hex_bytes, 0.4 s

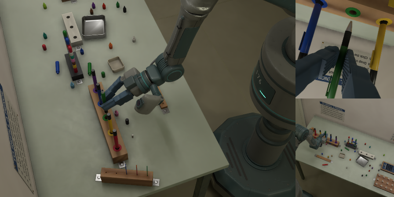R -148 1082 692, -85 44 -30, 33 -2 -94, 12. Base. Camera 1217, -1 83 55, 100 1 0

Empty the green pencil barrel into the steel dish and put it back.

8A25F068493E77AC5AFFF800800800
